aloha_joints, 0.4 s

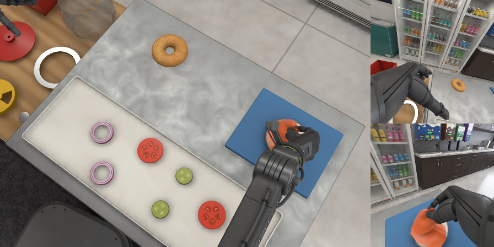R joints 29 63 -26 72 49 -39 75, 607 -554 982, 54 33 -78, 52 -86 -1, 0, tips 12 35 104, 14 48 105, 6 38 52, -8 36 47, -18 35 43. L joints 55 49 -51 117 52 -57 95, 554 91 1117, 13 -77 -63, -96 -24 10, 81, tips 13 10 103, 18 -89 104, 3 -89 105, -11 -90 102, -24 -88 86. Torso joints 786. Base. Camera 254 -452 1765, 31 16 -94, 42 -91 -1
[0.962, 0.864, -0.892, 2.038, 0.911, -1.002, 1.652, 1.00, 0.013, 0.010, 0.103, 0.018, -0.089, 0.104, 0.003, -0.089, 0.105, -0.011, -0.090, 0.102, -0.024, -0.088, 0.086, 0.505, 1.106, -0.449, 1.252, 0.863, -0.674, 1.317, 0.00, 0.012, 0.035, 0.104, 0.014, 0.048, 0.105, 0.006, 0.038, 0.052, -0.008, 0.036, 0.047, -0.018, 0.035, 0.043, 0.786, 0.000, 0.000, 0.000]

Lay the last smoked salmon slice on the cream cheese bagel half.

[0.962, 0.864, -0.892, 2.038, 0.912, -1.001, 1.652, 1.00, 0.013, 0.010, 0.103, 0.018, -0.089, 0.104, 0.003, -0.089, 0.105, -0.011, -0.090, 0.102, -0.024, -0.088, 0.086, 0.427, 1.108, -0.459, 1.195, 0.876, -0.560, 1.314, 0.00, 0.013, 0.037, 0.103, 0.014, 0.042, 0.104, 0.006, 0.038, 0.053, -0.008, 0.036, 0.048, -0.018, 0.035, 0.043, 0.786, 0.000, 0.000, 0.000]
